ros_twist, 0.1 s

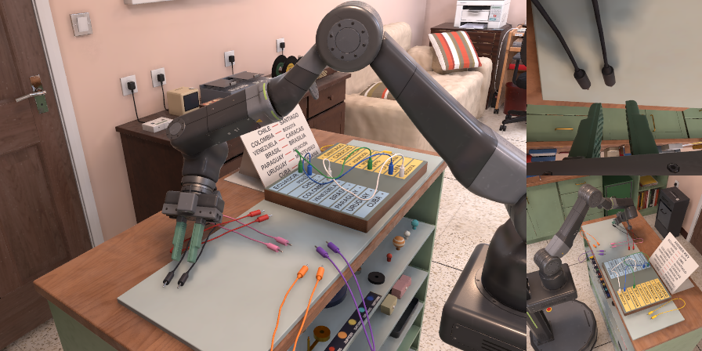R 599 339 68, -27 65 -71, -92 -39 0, 22. Base. Camera 38 799 562, 56 -71 -43, -80 -60 -4

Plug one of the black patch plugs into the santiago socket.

twist: {linear: {x: 0.013, y: 0.014, z: -0.112}, angular: {x: 0.00, y: 0.00, z: 0.00}}
gripper: {position: 0.022}
cmd_vel: {linear: {x: 0.000, y: 0.000}, angular: {z: 0.00}}
